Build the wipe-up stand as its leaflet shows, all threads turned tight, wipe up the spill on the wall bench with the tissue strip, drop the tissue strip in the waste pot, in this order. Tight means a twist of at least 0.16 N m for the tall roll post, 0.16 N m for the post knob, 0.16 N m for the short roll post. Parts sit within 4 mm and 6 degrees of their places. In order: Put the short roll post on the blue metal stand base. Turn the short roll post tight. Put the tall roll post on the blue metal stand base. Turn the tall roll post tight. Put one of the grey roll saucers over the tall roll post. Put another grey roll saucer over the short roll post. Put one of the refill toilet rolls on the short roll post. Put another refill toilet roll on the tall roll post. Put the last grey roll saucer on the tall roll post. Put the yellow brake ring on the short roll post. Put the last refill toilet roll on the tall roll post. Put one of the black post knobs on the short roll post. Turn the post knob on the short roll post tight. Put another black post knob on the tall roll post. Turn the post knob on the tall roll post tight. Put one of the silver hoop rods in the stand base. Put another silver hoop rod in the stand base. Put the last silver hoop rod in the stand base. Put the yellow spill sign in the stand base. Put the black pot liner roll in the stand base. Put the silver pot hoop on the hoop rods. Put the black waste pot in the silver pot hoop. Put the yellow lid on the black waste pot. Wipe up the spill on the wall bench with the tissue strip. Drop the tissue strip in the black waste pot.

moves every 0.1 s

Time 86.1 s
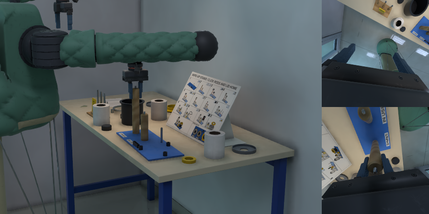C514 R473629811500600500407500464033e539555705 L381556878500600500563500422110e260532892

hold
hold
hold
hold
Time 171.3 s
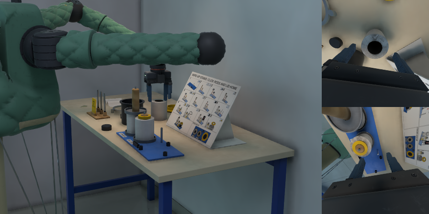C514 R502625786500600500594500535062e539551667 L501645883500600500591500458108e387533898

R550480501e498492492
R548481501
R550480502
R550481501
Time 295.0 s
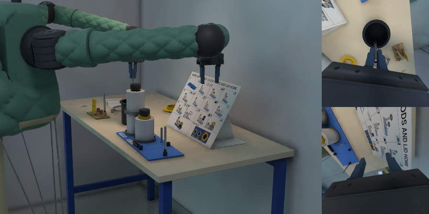C514 R556607787500600500594500535058e538545661 L469616865500600500401500517009e351536910

L537507458
L536507455
L534507453e557507483
L531508452e555506481
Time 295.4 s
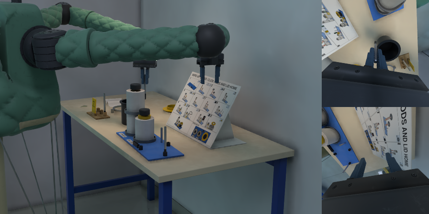C514 R556607787500600500594500535058e538545661 L485620847499600500401499517009e373537904

L527508450e553507479
L525508449e551510478
L523506448e550510476
L519506448e547508475
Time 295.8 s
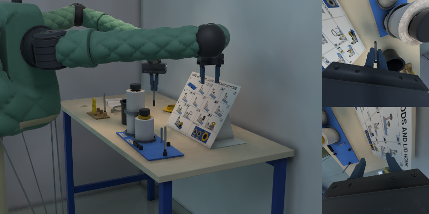C514 R556607787500600500594500535058e538544661 L496624825500600500401500517009e392538896

L517508445e547510473
L515507445e544509472
L513507444e543511471
L511506445e541512470
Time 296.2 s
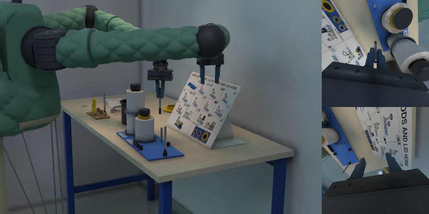C514 R556607787500600500594500535058e538545662 L502628803500600500401499517009e409539885

L511507443e541512468
L511508442e541512465
L510509444e538512465
L510512446e537515463
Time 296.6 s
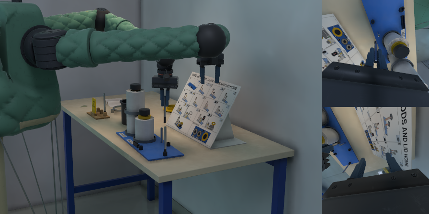C514 R556607787500600500594500535058e538544662 L507632779500600500401500517009e425542872

L508517454e533519465
L507523463e527522470
L503524476
L501522487
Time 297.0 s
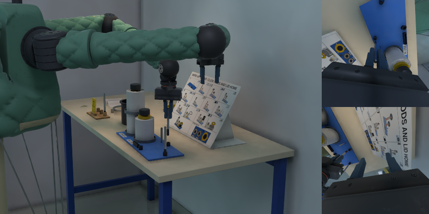C514 R556607787500600500594500535058e538545662 L510642765500600500401500517009e435548861

L500515496
L499510498
L498504498
hold
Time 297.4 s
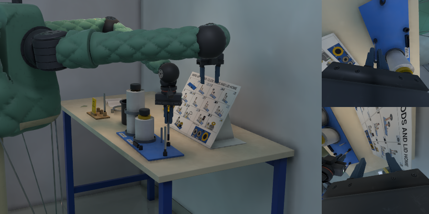C514 R556607787500600500594500535058e538545662 L511646764500600500401500517009e437552859

hold
hold
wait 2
L498498501
L497499502
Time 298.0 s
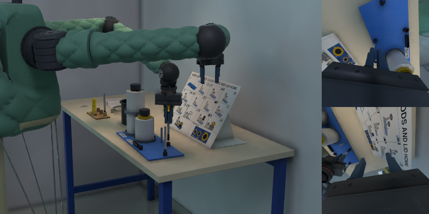C514 R556607787500600500594500535058e538545662 L511646764500600500401500517009e437552859

hold
hold
L499498500
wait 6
L499500500
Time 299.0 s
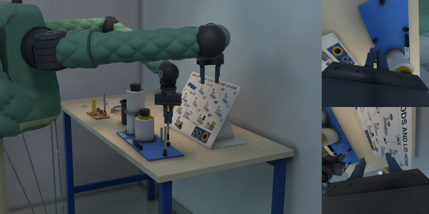C514 R556607787500600500594500535058e538545662 L510646765500600500401500517009e436552860

L500502499
L500503499
L499504499
L499505500
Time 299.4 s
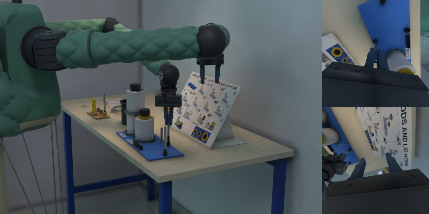C514 R556607787500600500594500535058e538545662 L511648764500600500401500517009e437553859

L499505500
hold
L498500500
hold
hold
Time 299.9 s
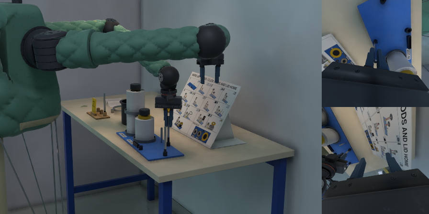C514 R556607787500600500594500535058e538545662 L511649764500600500401500517009e437554859

L499502500
L499506500
L499508500
L499506500e503506496
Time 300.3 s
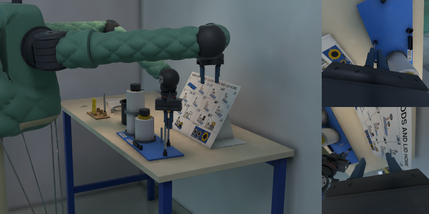C514 R556607787500600500594500535058e538545662 L511652764500600500401500517009e437556859

L498505500
L498507500
L499508500
L499508500
